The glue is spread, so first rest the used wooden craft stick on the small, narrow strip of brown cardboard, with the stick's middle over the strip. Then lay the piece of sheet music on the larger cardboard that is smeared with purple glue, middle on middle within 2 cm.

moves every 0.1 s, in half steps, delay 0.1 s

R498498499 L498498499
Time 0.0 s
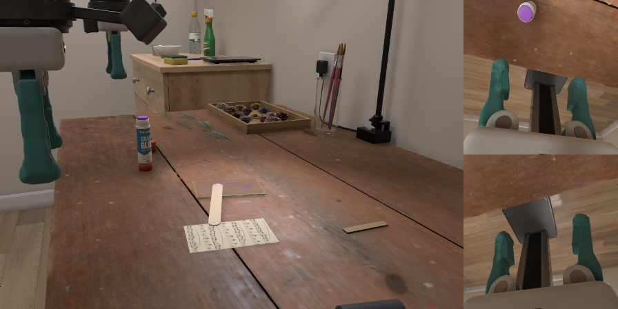C517 R464526325500600500536500407072e407422307 L451520426500600500536500407072e388431397

R505500511501494498500
R513504529503484500500
R526508550506470499500
R534512566508460499500
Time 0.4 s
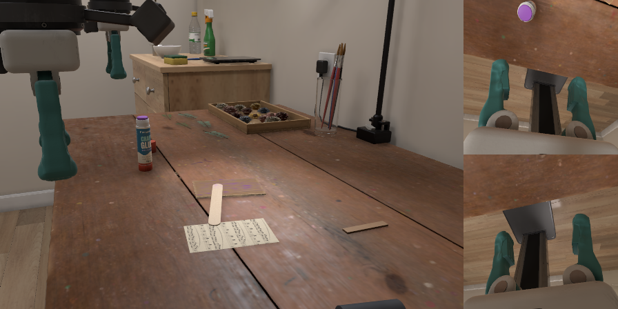C517 R466526328500600501541501409072e409423308 L451520426500600500536500407072e388431397

R542514579510454497500
R543516587510450497500
R545516591511448495500
R545516591512448494500
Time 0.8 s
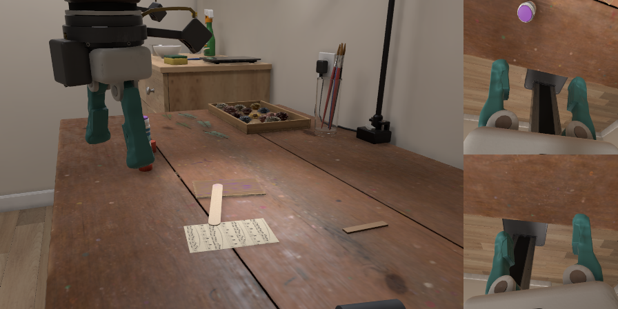C517 R475530346500600507570505429072e418429313 L451520426500600500536500407072e388431397

R545514591512448494500
R547514590513448492500
R547516590511448491500
R545516589513448489500
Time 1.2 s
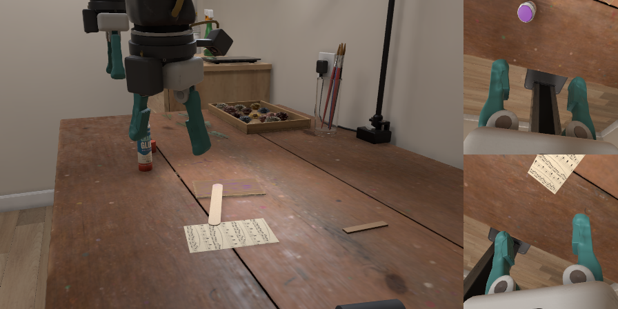C517 R483533362499599513589507455072e428439318 L451520426500600500536500407072e388431397

R541514583511452488500
R538512574510458490500
R530508558509468491500
R523506541507476493500
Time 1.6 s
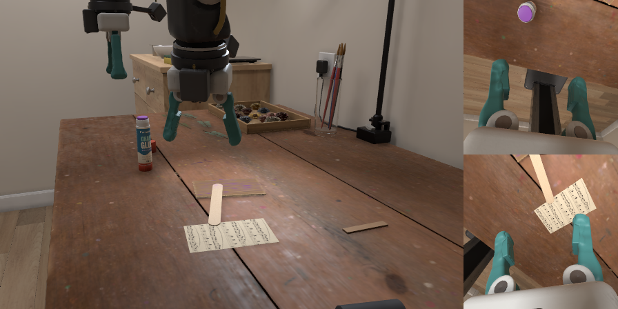C517 R492536381499598520600503490072e436452324 L451520426500600500536500407072e388431397

R513502524503484495500
R505500511
hold
hold
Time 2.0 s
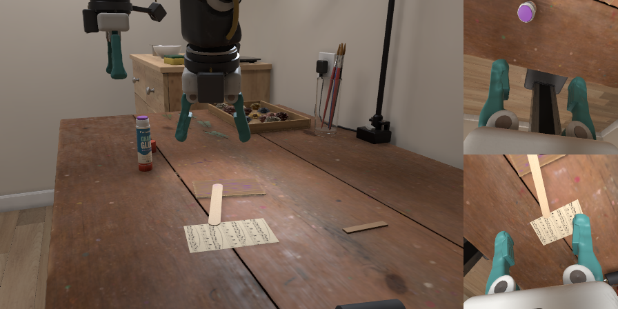C517 R495537386500598522600500500072e438458327 L451520426500600500536500407072e388431397

hold
hold
hold
R497496498
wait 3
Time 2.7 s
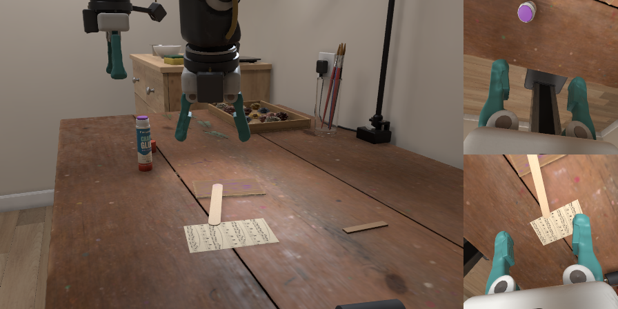C517 R495537385500598522600500500072e438458327 L451520426500600500536500407072e388431397

L498500499
R497508498e500512500 L498510499e502514501
R498526496e500530500 L498526499e502530501
R500542497e502546501 L498542499e503544502
R498552499e503552502 L498552499e506548502
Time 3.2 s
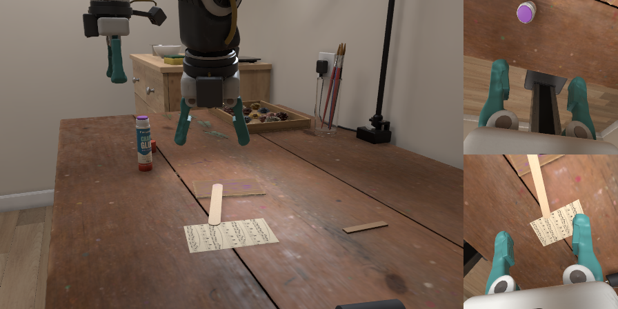C517 R495538385500598522600500500072e438460327 L451522426500600500536500407072e388433397

R498548499e502548501 L498548499e504546501
R498544499e502546501 L497542498e502544501
R498540499e500544500 L497538498e502544501
R497532498e500542500 L498532499e500542500
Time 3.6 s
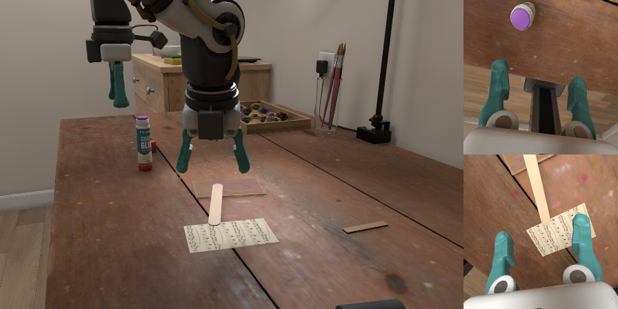C517 R495550385500598522600500500072e438470327 L451533426500600500536500407072e388442397

R498518499e498530499 L498518499e498534499
L498504499
hold
hold
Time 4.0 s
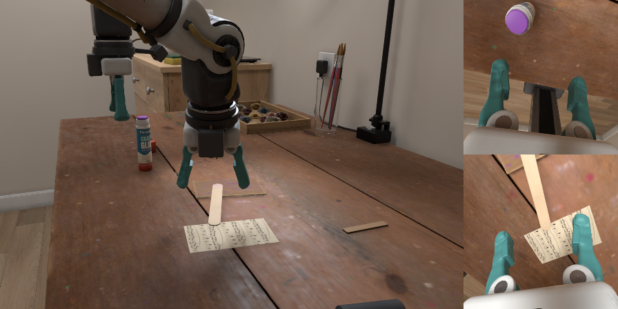C517 R495554385500598522600500500072e438476327 L451537426500600500536500407072e388448397

hold
hold
R499512502501500498460
R499526504501500498460
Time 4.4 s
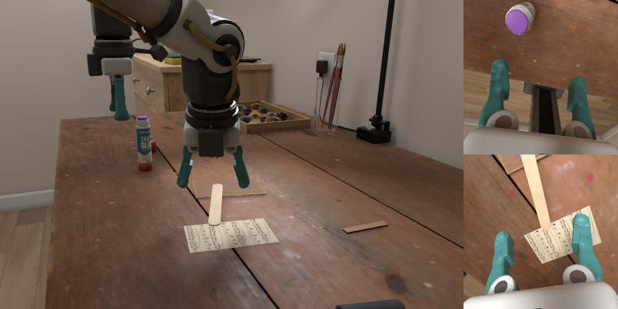C517 R495554385500597522600500500072e438476327 L451537426500600500536500407072e388448397

R500538507500500500460
R500542507
R499538504500500500469
R499530502
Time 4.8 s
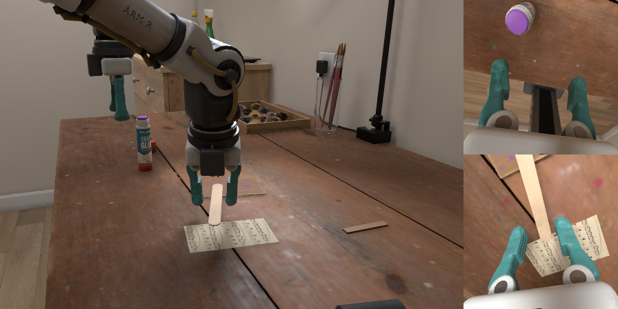C517 R495562387500598522600500500032e439480329 L451537426500600500536500407072e388448397

R498520499
R498514499
R498508499
R498506499
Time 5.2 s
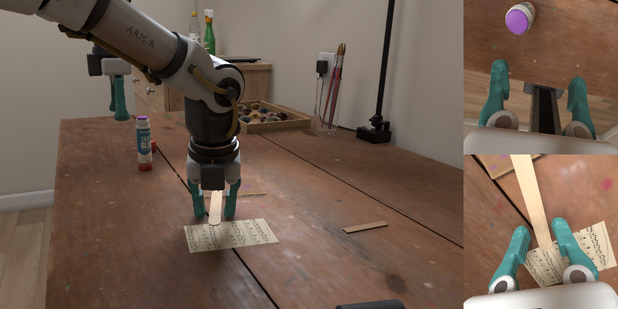C517 R495567387500597522600500500027e440484329 L451537426500600500536500407072e388448397

R497506498500500500490
R497506498500500500490
R498506499500500500494
hold
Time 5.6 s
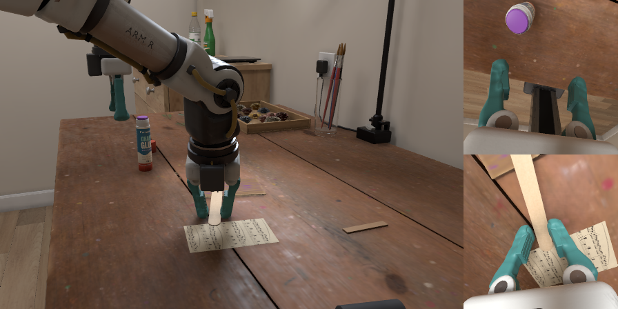C517 R495567387500597522600500500014e440484329 L451537426500600500536500407072e388448397

hold
hold
R500496497500500500497
R501488498
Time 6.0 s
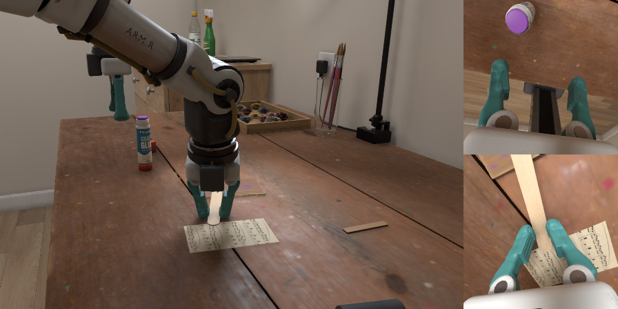C517 R495567387500597522600500500014e440484329 L451537426500600500536500407072e388448397

R505472496501506498500
R513458492502512497500
R534456483505528493500
R556468476507542490500
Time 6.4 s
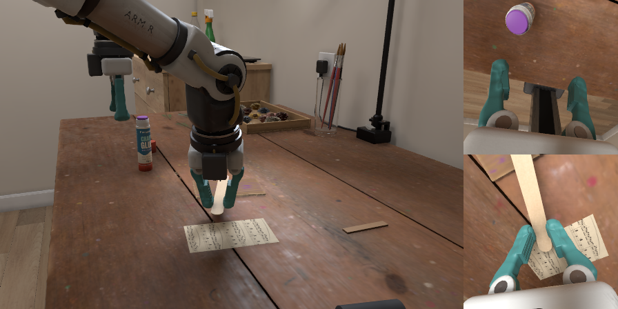C517 R497561386503597523600499494014e439481329 L451537426500600500536500407072e388448397

R570482471510552485500
R574492469513554485500
R575494467518556486500
R576496469519556487500
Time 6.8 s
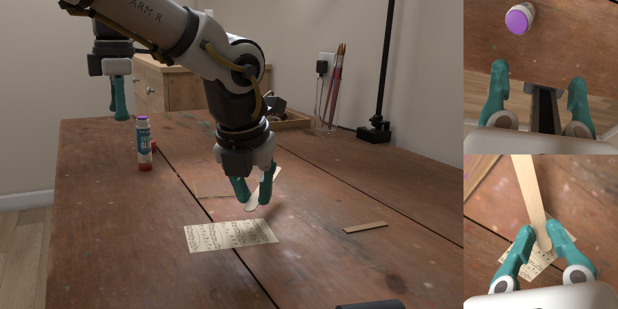C517 R512558381520594527591492459014e440480327 L451537426500600500536500407072e388448397

R576496469521554488500
R576496469524552487500
R571500470524548487500
R561506473523538489500
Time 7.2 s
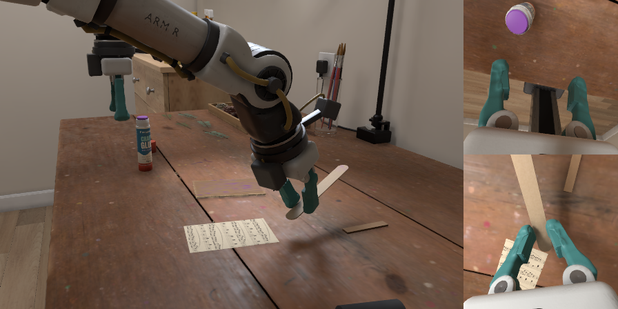C517 R526558376536589529572494430014e442485325 L451537426500600500536500407072e388448397

R548510480516526492500
R534512487509516494500
R516508492
hold
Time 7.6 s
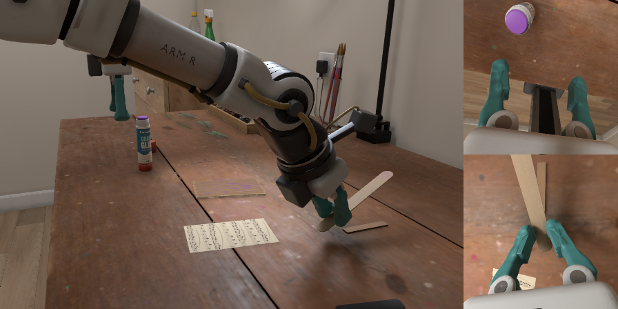C517 R537560372546583531555500417014e444493324 L451537426500600500536500407072e388448397

R498498499501500498500
hold
hold
R497506498
R498512496
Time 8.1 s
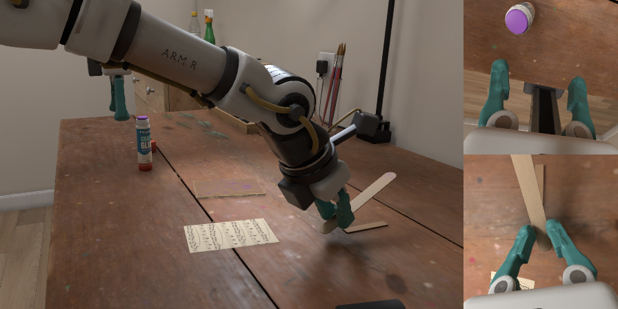C517 R537561372547583531555500416014e445494324 L451537426500600500536500407072e388448397

R500514497
R498510499
R496510499
R496508499
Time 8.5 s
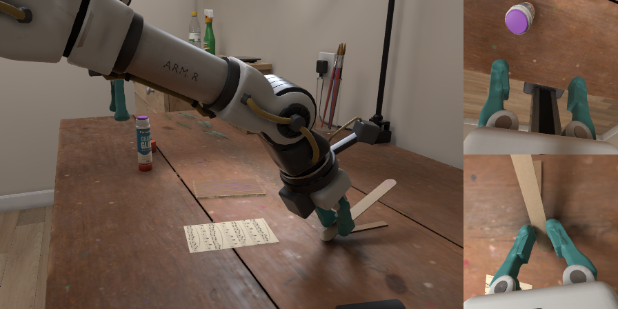C517 R538563371547583531555500416014e445496324 L451537426500600500536500407072e388448397

R497508498
R498506499
R498506499
R496504499
